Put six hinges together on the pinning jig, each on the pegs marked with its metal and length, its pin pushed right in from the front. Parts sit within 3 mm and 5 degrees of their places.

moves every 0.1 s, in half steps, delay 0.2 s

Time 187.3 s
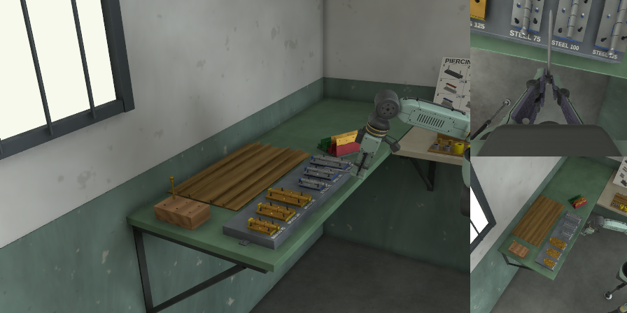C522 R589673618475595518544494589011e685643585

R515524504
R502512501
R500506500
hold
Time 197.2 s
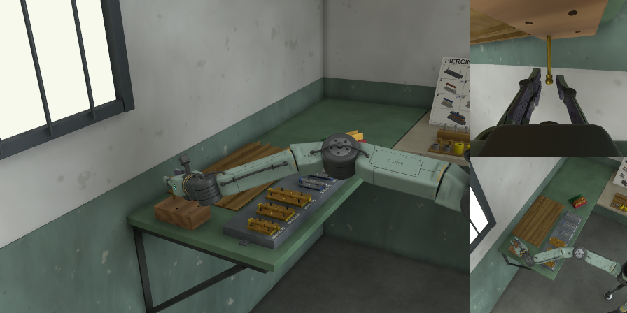C522 R440663605451522584414500450028e559631554

hold
hold
hold
hold
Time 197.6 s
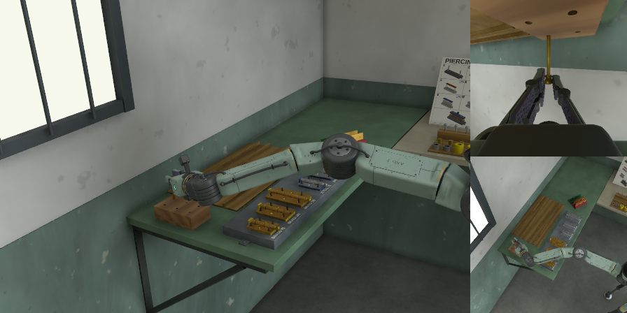C522 R440663604451522584414500450012e559631554

hold
hold
hold
R500488500
R500474500
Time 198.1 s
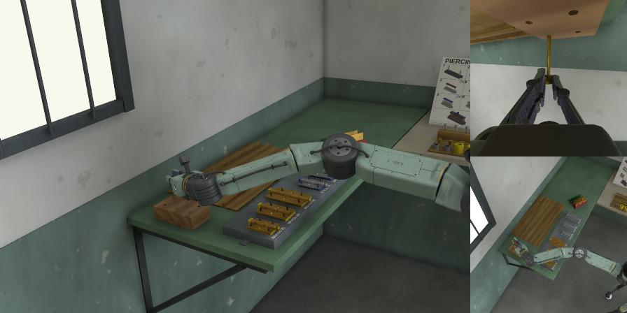C522 R440663605451522584413500450011e559631554

R502446499
R507432496495500505500
R533444486479504515500
R563474473464510528500e554438553
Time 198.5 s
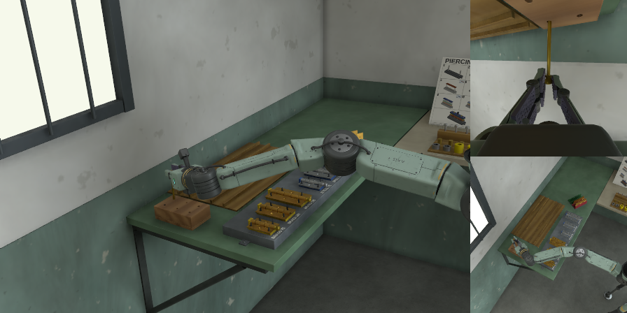C522 R441656604451522584413500450011e560629554

R593504460446518540500
R611520455435524545500e584478588
R623526449427530549500e588500591
R622526451428536547500
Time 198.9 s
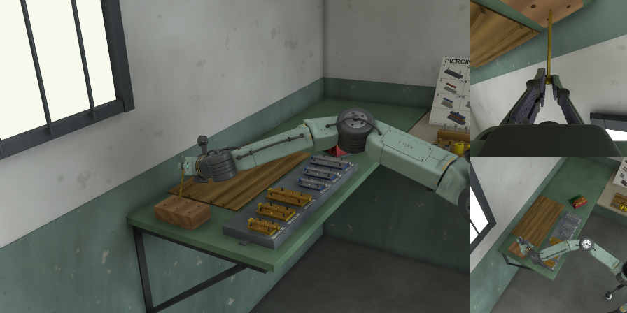C522 R455651598451535580414468461011e570618564

R621528449430542546500
R625530448429546543500
R622530451430550540500e573534554
R622528451431552536500e573528546
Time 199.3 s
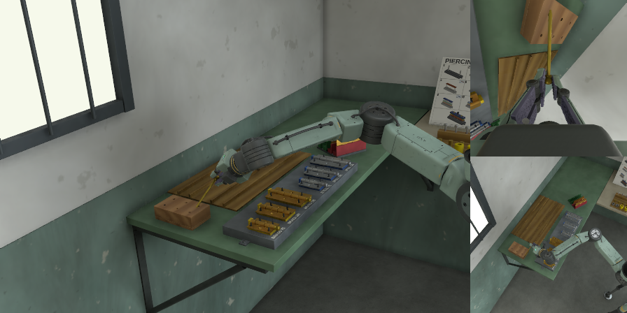C522 R479656587454556569428431507011e588619581

R623530449432558532500e570534541
R623530449433562528500e565552538
R623530449434566524500e562546531
R621530449437566521500e574516525
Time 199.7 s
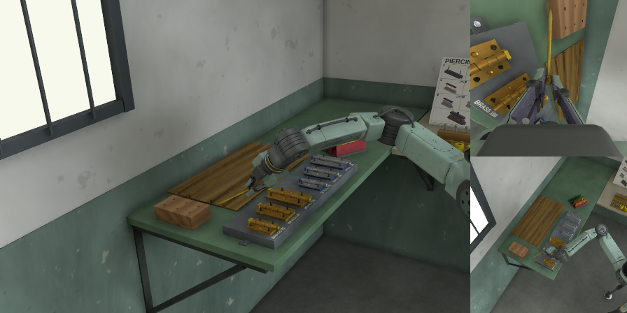C522 R504662577460574554459433562011e603626591

R625530448437570519500e582498519
R623530449441574513500e588496519
R620532451442574508500e579518514
R614534453445572504500e580516509
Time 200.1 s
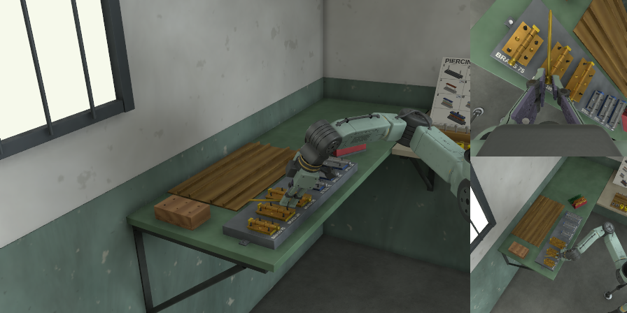C522 R529667566467588535505464593011e618630597

R595544459456562501500e575512507
R570548471469546498500e555510502
R538542483482526497500
R514526493
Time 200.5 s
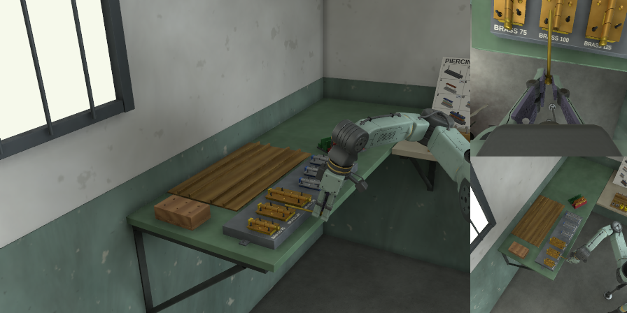C522 R550675558476595518548495587011e635633599

R502514499496502499500
hold
hold
hold
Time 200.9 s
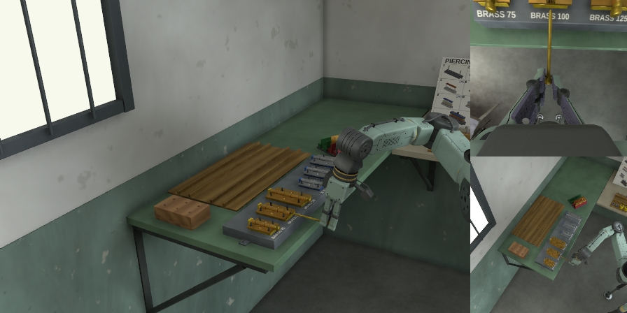C522 R553680556479597514555500584011e639635599

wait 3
R493500504
R483500510
R480502511
R483502510
R490500508
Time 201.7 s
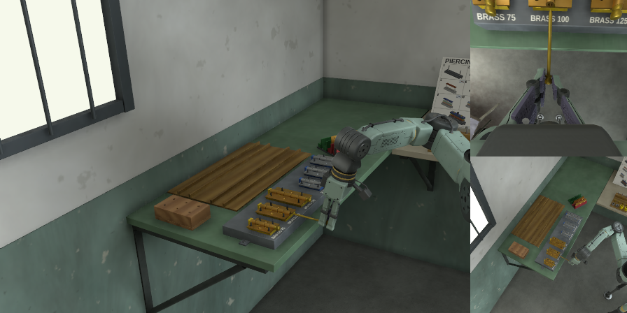C522 R551680557479597514555500584011e638636599

hold
hold
R487500509
R477500517
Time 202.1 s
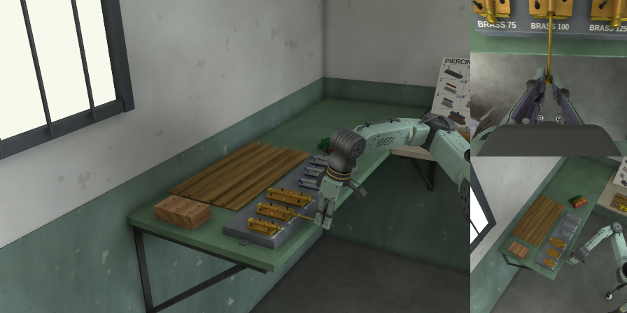C522 R550680558479597514555500584011e637636599

R462500525
R452500533e476492498
R447500536
R449500536
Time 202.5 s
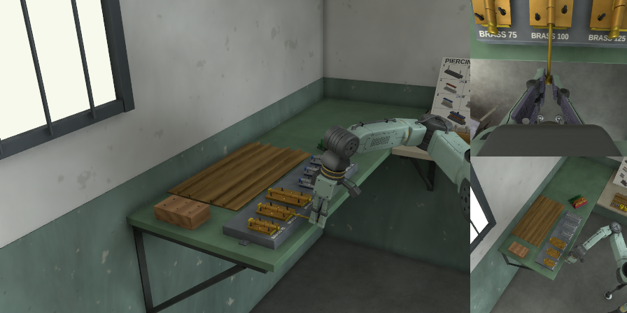C522 R545680561479597513554500584011e635636599

R459500531
R467500524
R479500515
hold
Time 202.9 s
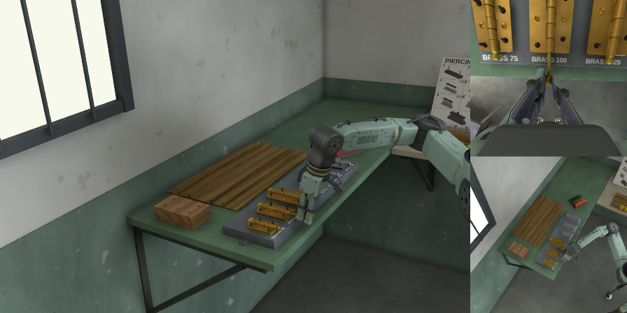C522 R537680567480597513554500584011e629636599

hold
hold
R495500505503502503510
R495500505503502503509
R495500503501500502500
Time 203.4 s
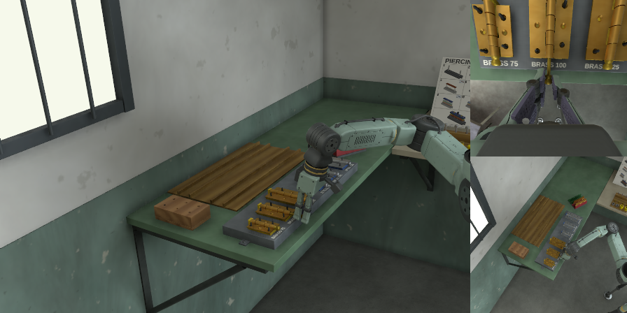C522 R536680568479597513554500584011e629636599

hold
R508500494
R518500486
R524500479
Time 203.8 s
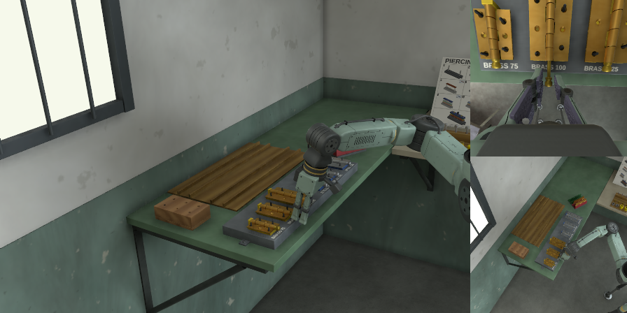C522 R535680568478597514554500584020e629636599

R518498478
R507500479
R497500479
R489500485
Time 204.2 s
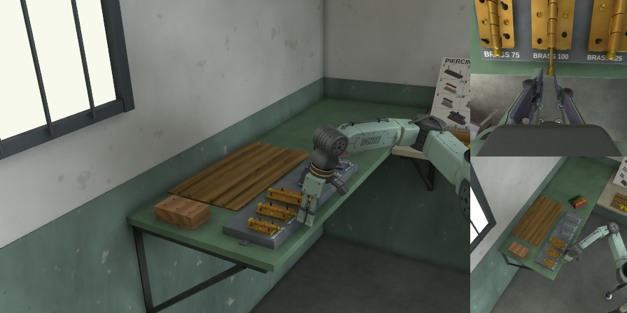C522 R539680564478596514554500584020e630636599

R487500493
R487500503
R485500511e492492498
R482500514
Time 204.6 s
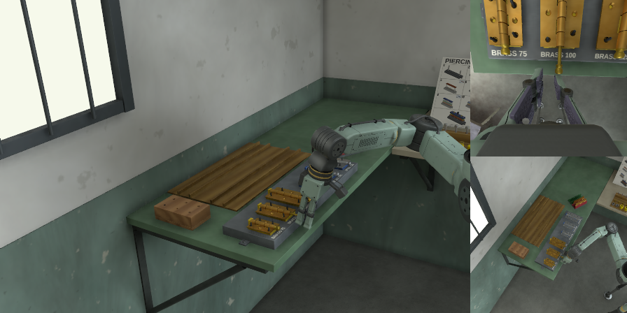C522 R537680561478597514554500584020e627636599

R475500516
R473502518
R475500518
R475500518
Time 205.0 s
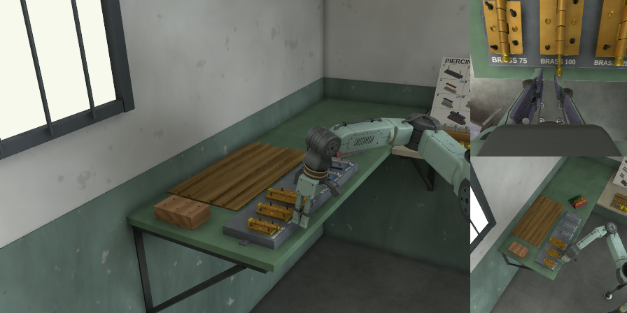C522 R535680563479597514555500584021e626635598

R475500516
R479500515
R485500511
R487500509
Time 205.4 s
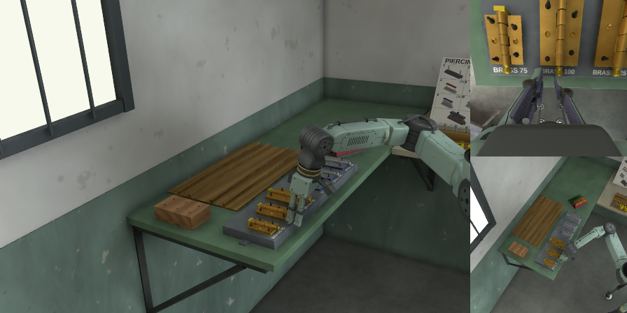C522 R531680566479597514555500584021e623635598

hold
hold
R487500511
R484500512
hold
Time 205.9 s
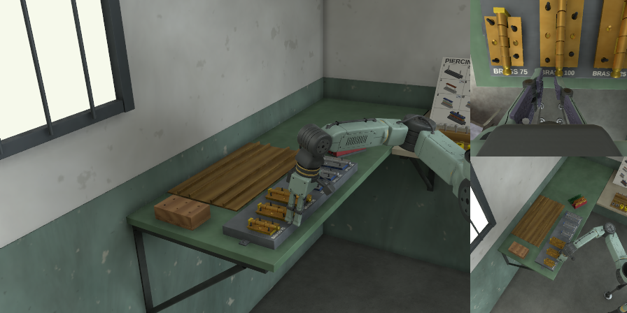C522 R531680566480597513555500583020e622635598

R482502512
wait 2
R492502506
R502500501
R509492496
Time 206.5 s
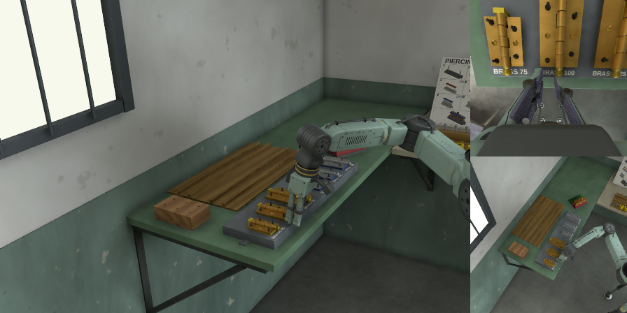C522 R531680566481597513555500583021e622635598

R515476491
R515450489e509472498
R511430490500500500540e503456495
R505420495500500500540
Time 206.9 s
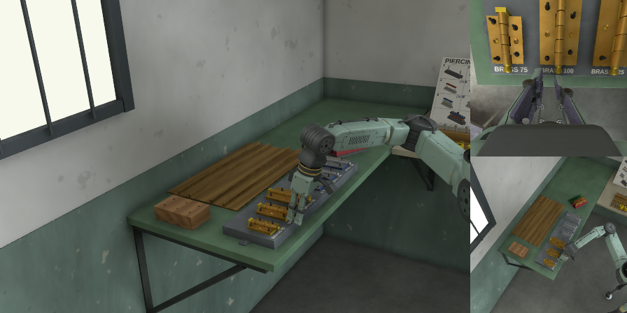C522 R532678565479597514555500584020e624635598

R502422499500500500540
R500434500500500500540
R500450500500500500540
R500472500500500500540
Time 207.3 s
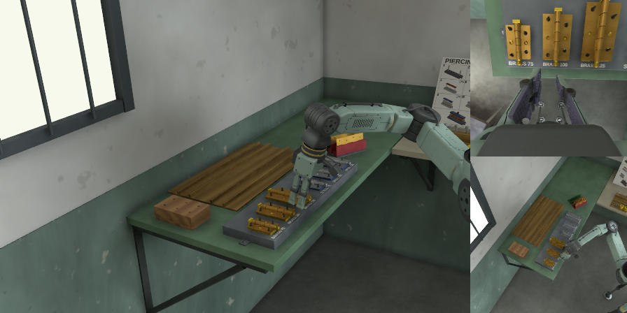C522 R534663564478596514555500584031e624627597

R500488500500500500536
hold
hold
hold
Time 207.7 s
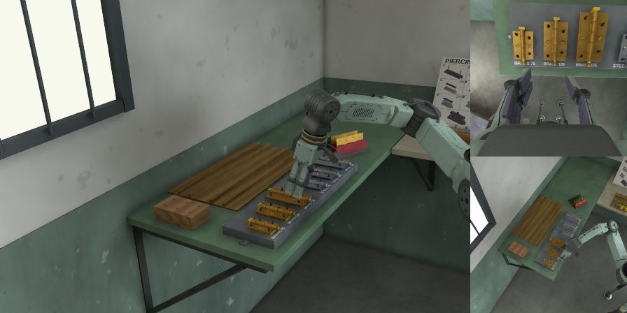C522 R534656564478597514555500584066e623624596

hold
hold
hold
hold
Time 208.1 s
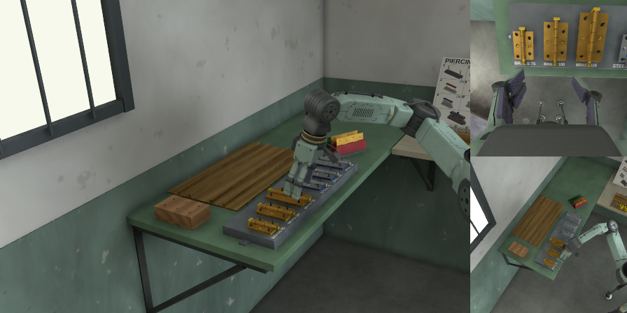C522 R534656564478596514555500584085e623624596

hold
hold
hold
hold
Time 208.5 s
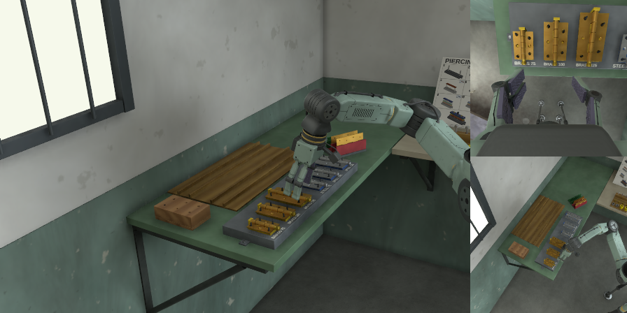C522 R534656564478596514555500584085e623624596

hold
hold
hold
hold
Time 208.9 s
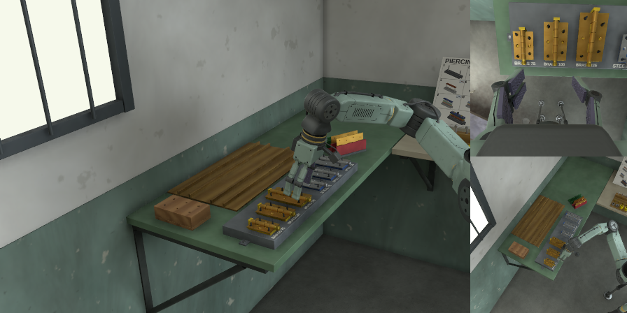C522 R534656564478596514555500584085e623624596

done
